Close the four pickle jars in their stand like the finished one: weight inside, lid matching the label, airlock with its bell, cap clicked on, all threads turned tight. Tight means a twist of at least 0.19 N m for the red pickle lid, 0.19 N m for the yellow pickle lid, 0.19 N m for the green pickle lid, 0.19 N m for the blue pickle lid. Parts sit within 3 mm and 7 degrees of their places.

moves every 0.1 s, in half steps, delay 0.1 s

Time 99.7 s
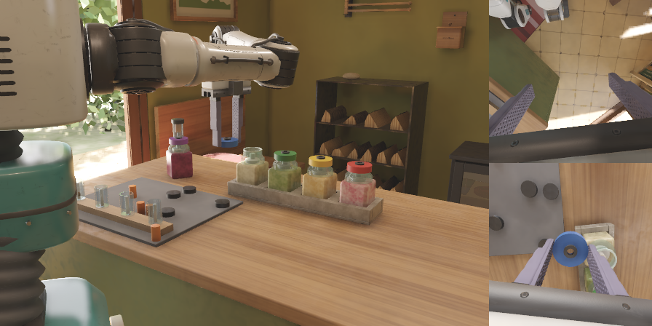C516 R488574558499600500570501571057e514518488 L333543458500600500406500465128e285464400

R551482518500464500500
R550486520500464500500
R548490520501466498500
R543492516501470498500
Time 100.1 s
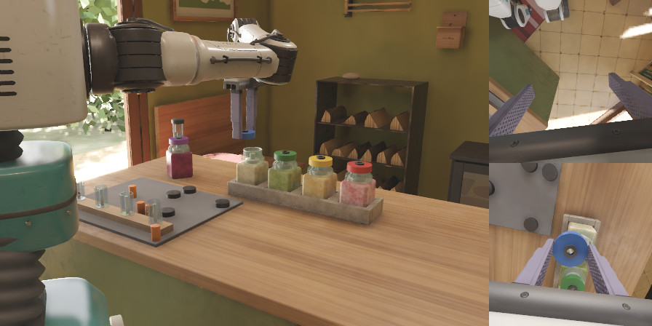C516 R499570562499600499548501588057e513516490 L333543458500600500406500465128e285464400

R528496510501482498500
hold
hold
hold
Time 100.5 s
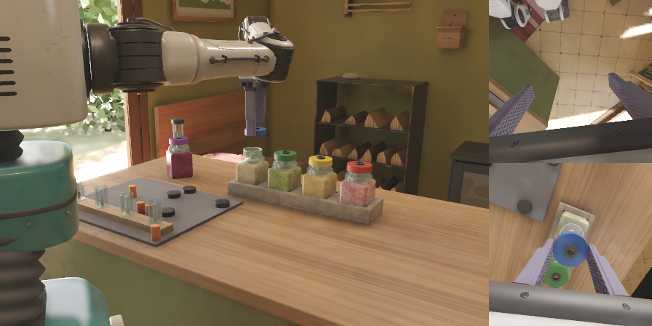C516 R505569564500600500535500594057e511515491 L333543458500600500406500465128e285464400

R495518502503500510500
R490534505508500520500
R495540502509500522500
R503534499508500520500
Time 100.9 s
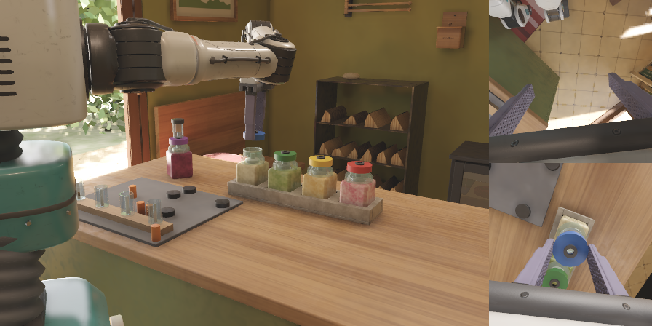C516 R504573565493600502535500594057e513517489 L332543458500600500406500465128e285464400

R503526499504500512500
R500518500
R497510501
R495504502
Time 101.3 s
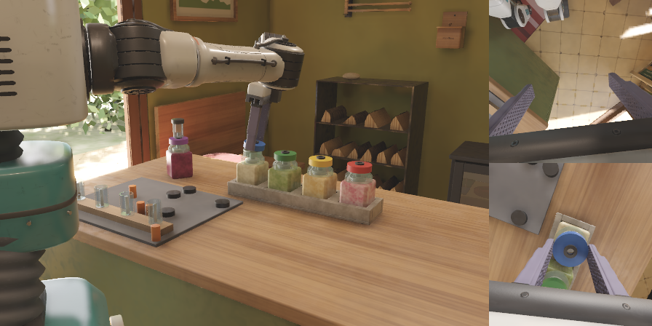C516 R504579565484598506535500594057e516519486 L333543458500600500406500465128e285464400

R493502502
R495502502499500496500
R497506501495500485500
R497508501492500476500
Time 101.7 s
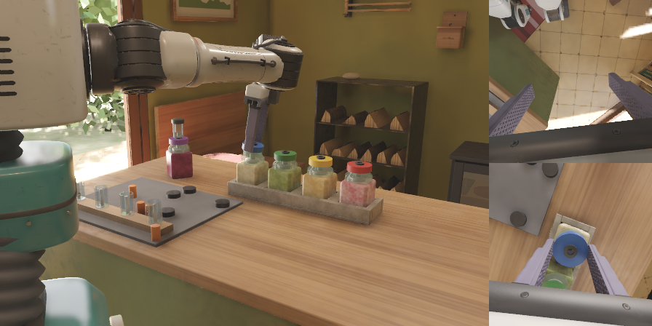C516 R503580565485599505535500594057e515519487 L333543458500600500406500465128e285464400

R497510501492500480500
R498508499496500488500
R500506500
hold
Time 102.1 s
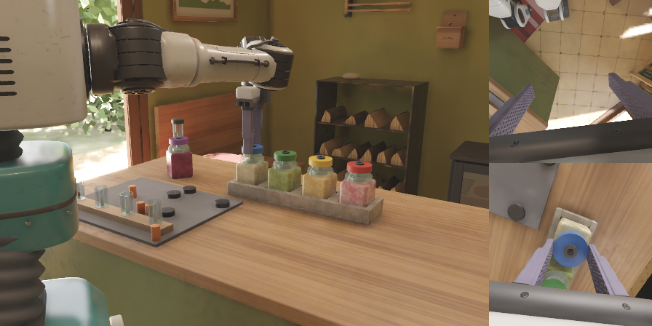C516 R503581565499600500535500594057e512519491 L333543458500600500406500465128e285464400

hold
R500504500500546500500
R500504500500592500500
R498504499500608500500
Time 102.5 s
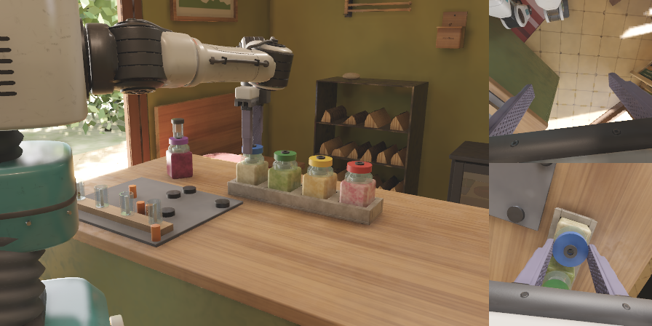C516 R503581565499600500547500588057e511519491 L333543458500600500406500465128e285464400

R498504499500608500500
R498504499500610500500
R498504499500610500500
R498504499500610500500
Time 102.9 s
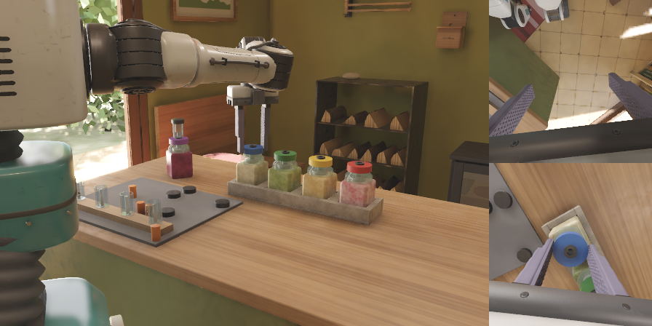C516 R503581565500600500597500526057e511520491 L333543458500600500406500465128e285464400

R498504499500610500500
R497504501500610500500
R497504501499610502500
R497504501499610502500e499494502
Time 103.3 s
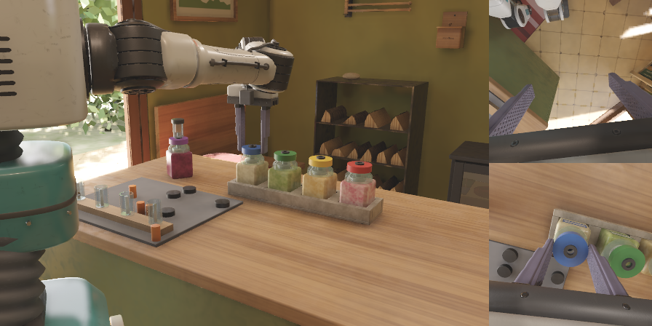C516 R503582565500600501584500446057e511521491 L333543458500600500406500465128e285464400

R497504501500610500500
R497504501500610500500
R497504501499610502500
R497504501499610502500
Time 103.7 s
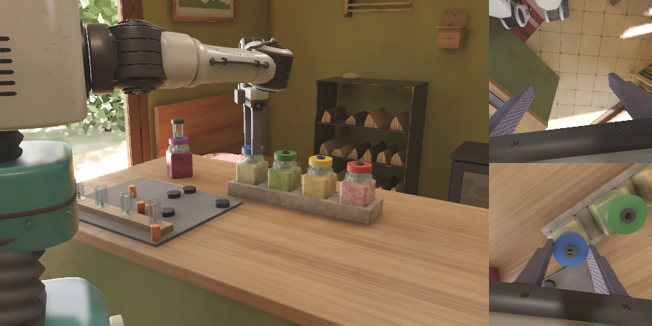C516 R504582565501600500507500400057e511520491 L333543458500600500406500465128e285464400

R497504501500610500500
R497504501500610500500
R497504501500602500510
R497504501502564501500
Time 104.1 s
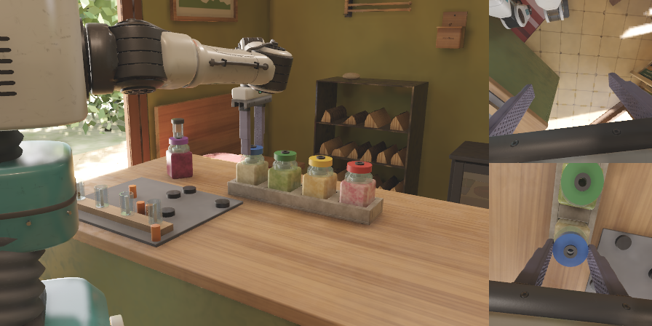C516 R504582565501600500439500420057e511521491 L333543458500600500406500465128e285464400

hold
hold
R500500500499494502500
R500500500499456502500
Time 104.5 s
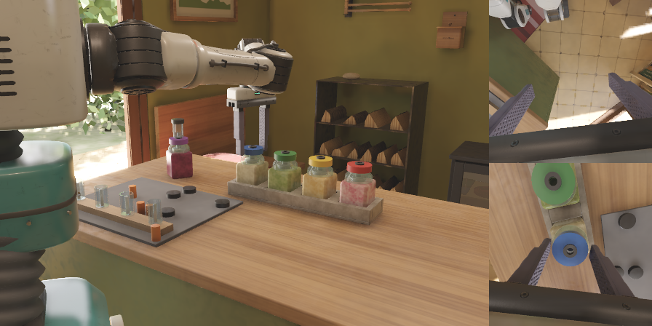C516 R503582565500600500420501440067e511521491 L333543458500600500406500465128e285464400

R500500500500416500500
R502498501501398498500
R502498501500394500500
R500500500500394500500
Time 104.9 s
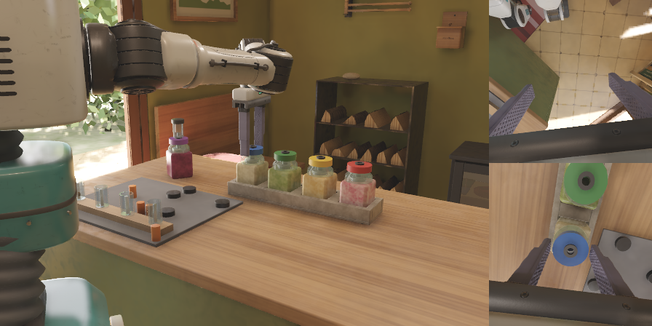C516 R503582566500600500470500405067e511521491 L333543458500600500406500465128e285464400

R500500500500396500500
R500500500500396500500
R500500500500394500500
R500500500500394500500
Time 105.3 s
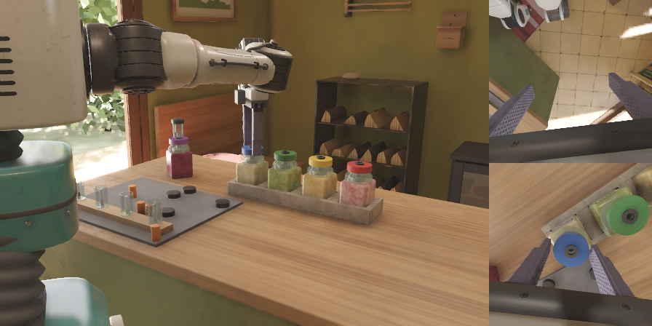C516 R503582565500600500538500408067e511521491 L333543458500600500406500465128e285464400

R500498500500396500500
R500498500502396501500
R500500500502394501500
R501502498500394500500
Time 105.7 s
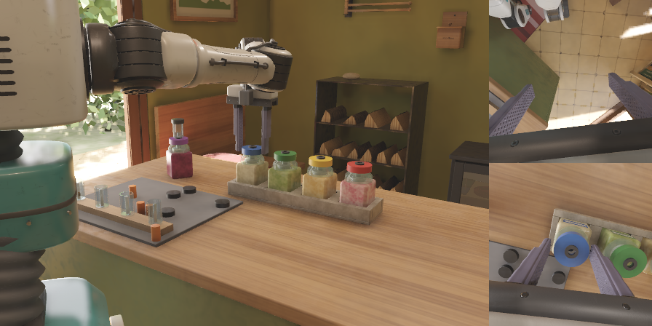C516 R503582566500600500593500463067e511520491 L333543458500600500406500465128e285464400

R500500500500402500500
R500500500500440500500
R500500500500480500500
hold
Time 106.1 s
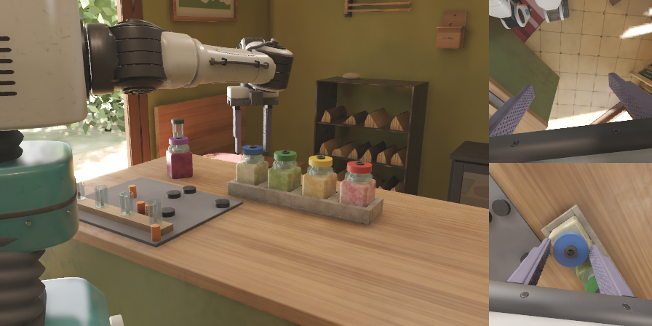C516 R503582565500600500596500528067e511520491 L333543458500600500406500465128e285464400

R500500500500500500479
hold
hold
hold
hold
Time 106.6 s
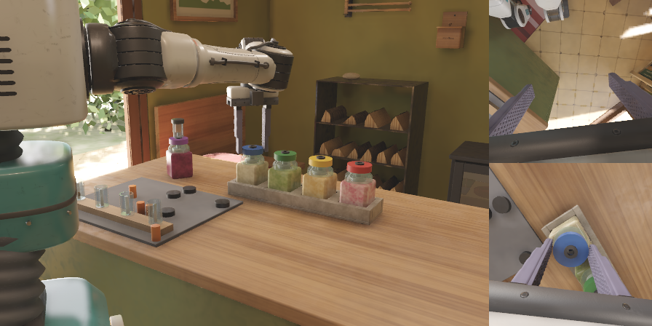C516 R503582565500600500596500530056e511520491 L333543458500600500406500465128e285464400

R498500499
R498500499500508500500
R498500499500544500500
R498500499500584500500
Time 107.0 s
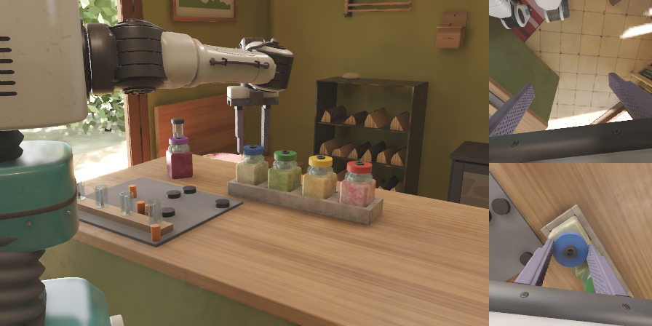C516 R503582565500600500597500523056e511520491 L333543458500600500406500465128e285464400

R497500501500602500500
R497500501500604500500
R497500501500604500500
R497500501500606500500
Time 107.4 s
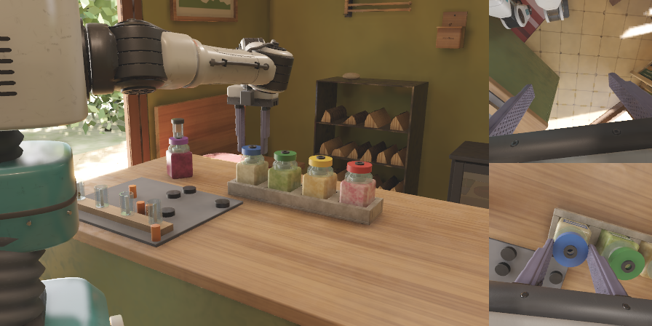C516 R504582565500600500581500441056e511521491 L333543458500600500406500465128e285464400

R497500501500606500500e499494502
R497500501500604500500
R497500501501604503500
R497500501501606503500
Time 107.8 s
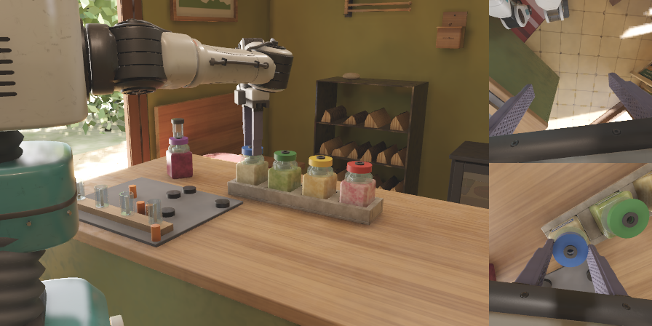C516 R504582565501600500524500403056e511520491 L333543458500600500406500465128e285464400

R497500501500606500500
R497500501500606500500
R497500501502606501500
R497500501502598501500
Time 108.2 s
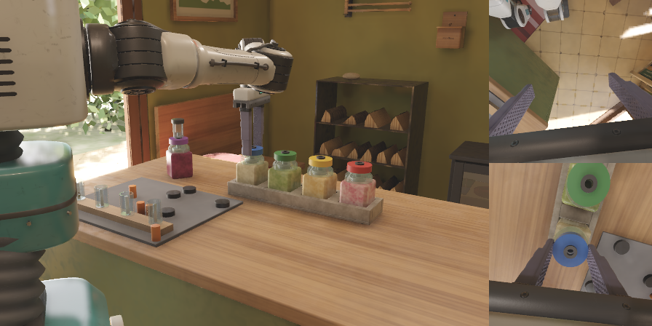C516 R504582565501600500447500415056e511521491 L333543458500600500406500465128e285464400

R497500503501562503500
R499500502499526502500
hold
R501500498500508500500
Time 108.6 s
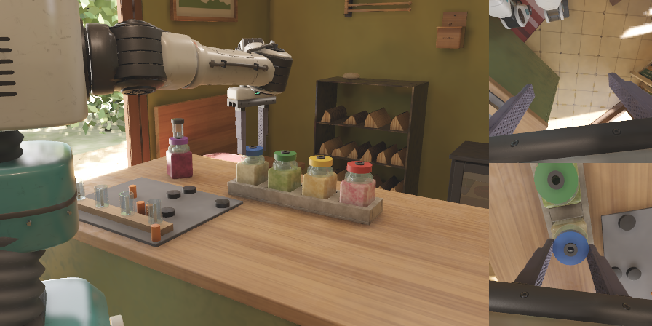C516 R503582566500600500422500438057e511521491 L333543458500600500406500465128e285464400

hold
hold
R501500498500506500521
hold
hold
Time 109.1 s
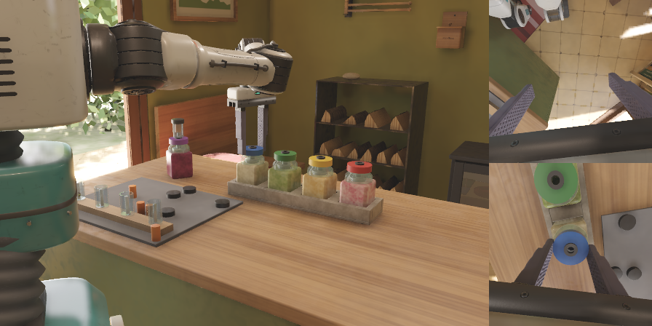C516 R503582566500600500421500438057e511521491 L333543458500600500406500465128e285464400

hold
R503500499500504500500
hold
R500496500
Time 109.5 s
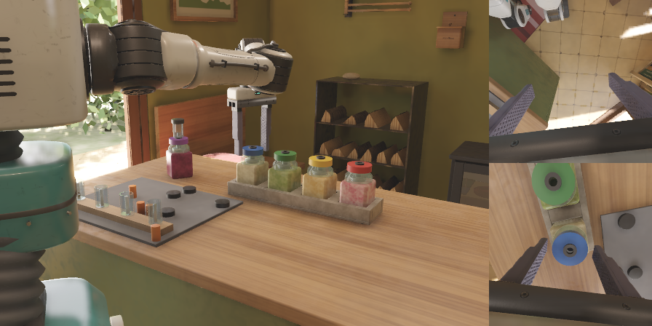C516 R503582565500600500420500440078e511521491 L333543458500600500406500465128e285464400

R500476500500498500500
R495456496500492500474
R479454475500480500500
R464462453500470500500
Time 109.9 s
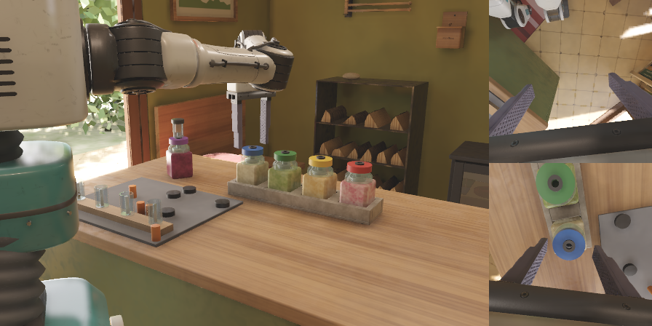C516 R502576564500600500423500437078e511520491 L333543458500600500406500465128e285464400

R456478439500464500500
R451494435497462501500
R447504434497462501500
R448508432497464501500
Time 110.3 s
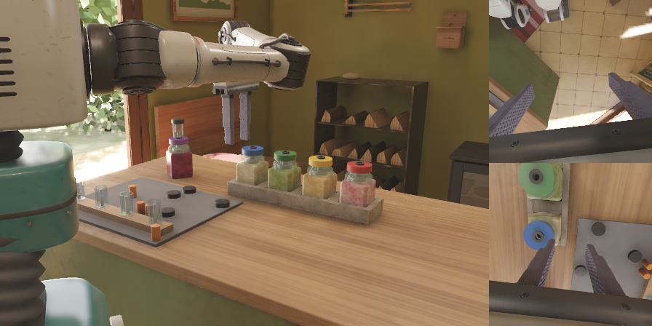C516 R492572551501600501442501418052e519518483 L333543458500600500406500465128e285464400

R448512432497464501500
R447514434499462502500
R449516435499462502500
R449516435497464501500
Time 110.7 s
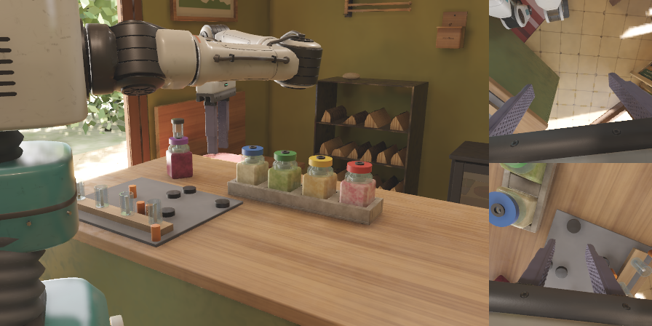C516 R481575537500600501468501405052e524517476 L333543458500600500406500465128e285464400

R449518435498464499500
R450518437499464502500
R450520437497464501500
R450520437497464501500
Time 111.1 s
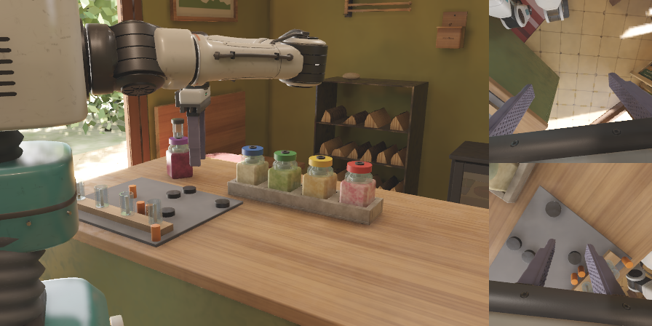C516 R470579523500600501495501400052e526516473 L333543458500600500406500465128e285464400

R448522437499464502500
R451522435500464500500
R450522437500462500500
R452522438497464501500
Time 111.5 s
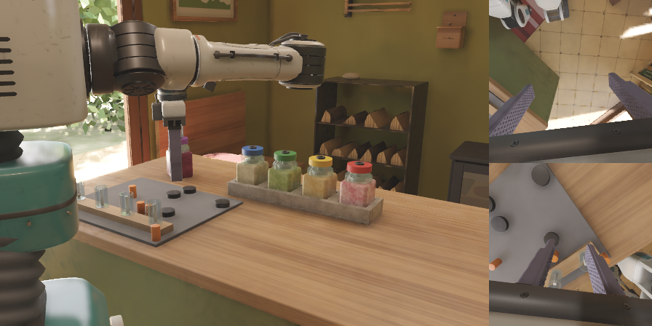C516 R458583509501600501523501403052e525517474 L333543458500600500406500465128e285464400

R456520446497468501500
R463516455500474500500e486508521
R480510474500486500500
hold
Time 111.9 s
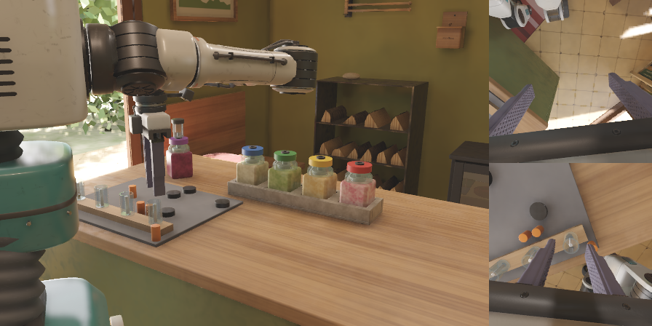C516 R450587498500600501544500410052e522520478 L333543458500600500406500465128e285464400

hold
hold
hold
R500522500
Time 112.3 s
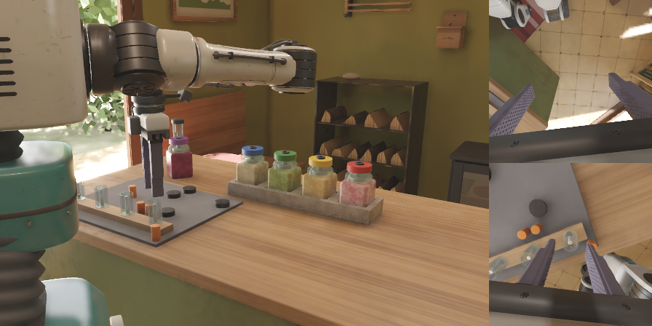C516 R449588497500600500544500410052e522520478 L333543458500600500406500465128e285464400

R500544500
R500546500500498500500
R499538502
R500526500
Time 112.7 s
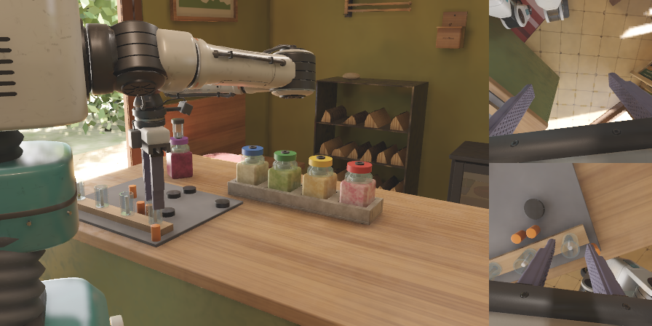C516 R449596497500600500545500411052e522522478 L333543458500600500406500465128e285464400

R500514500
R500506500
hold
hold
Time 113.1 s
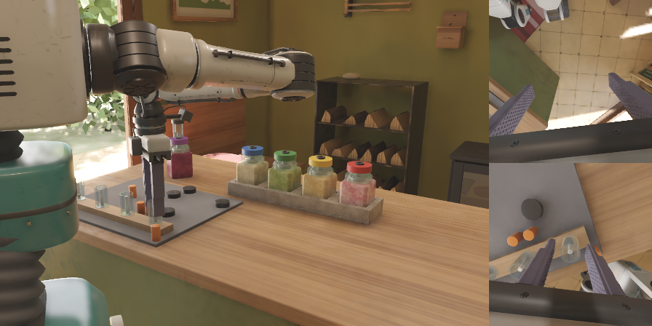C516 R449599497500600500545500411052e522523478 L333543458500600500406500465128e285464400

R500500500500500500476
hold
hold
hold
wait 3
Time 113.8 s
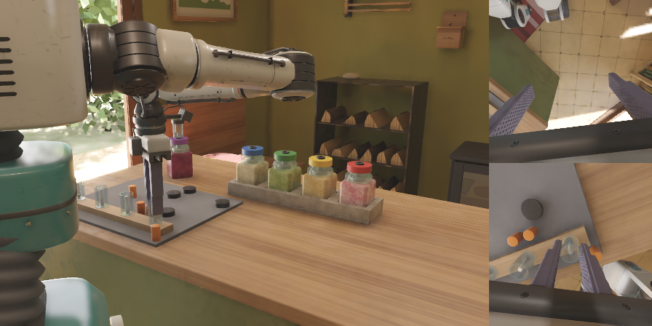C516 R449599497500600500545500411031e522523478 L333543458500600500406500465128e285464400

hold
R504478501
R514458503
R547458511
R581464519
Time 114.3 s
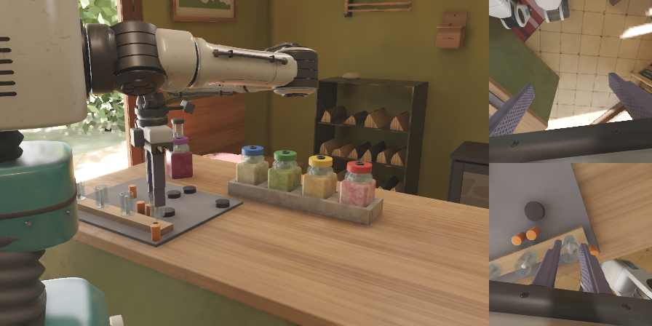C516 R452593498500600500545500411031e523521477 L332543458500600500406500465128e285464400

R596468524
R599470525
R599470525
R600470523
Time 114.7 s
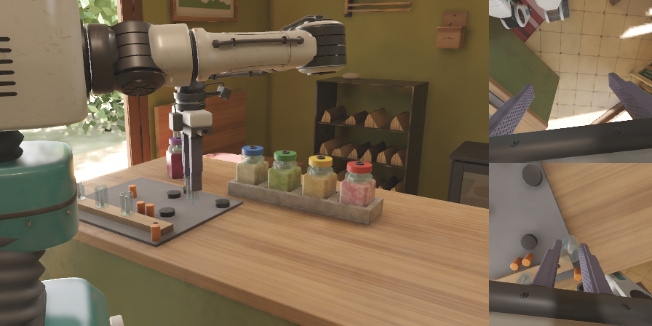C516 R473586503499600500545500411031e532509460 L333543458500600500406500465128e285464400

R600470523
R600470523
R599470525e506490460
R599472525
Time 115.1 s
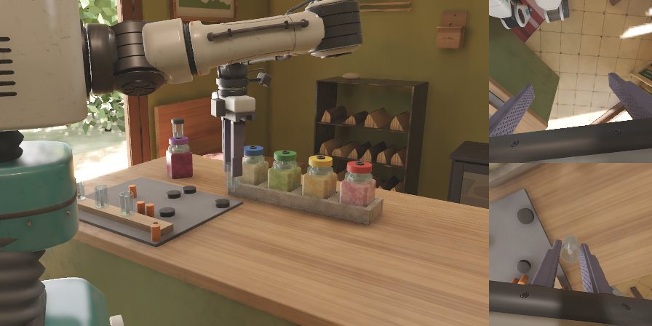C516 R495579508499600500545500411031e534501446 L333543458500600500406500465128e285464400

R600474523501502498500
R600474523
R600472523
R600472523
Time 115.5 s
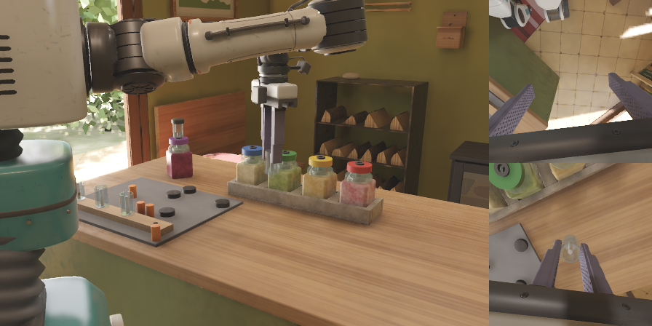C516 R517573514499600500544500410031e535500441 L333543458500600500406500465128e285464400

R599472525
R599474525e500514519
R599476525
R599476525
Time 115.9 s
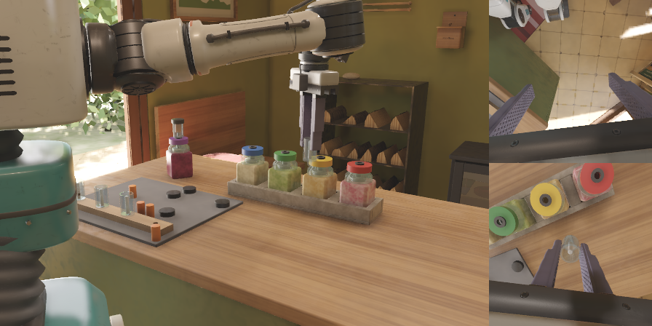C516 R539567519499600500544501410031e535501443 L333543458500600500406500465128e285464400

R601476526
R597478525
R582486521
R560492515
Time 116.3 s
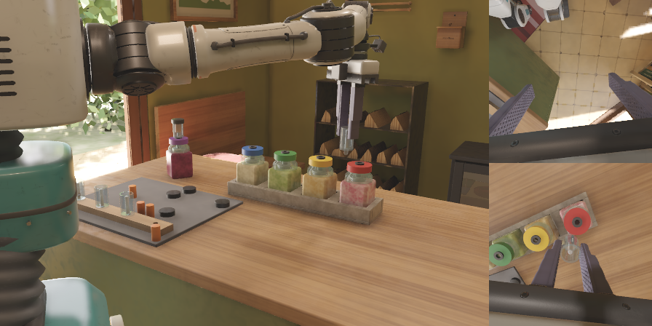C516 R561562524499600500544501410031e533505453 L333543458500600500406500465128e285464400

R533496508
R511500504499500497500
hold
R499500502
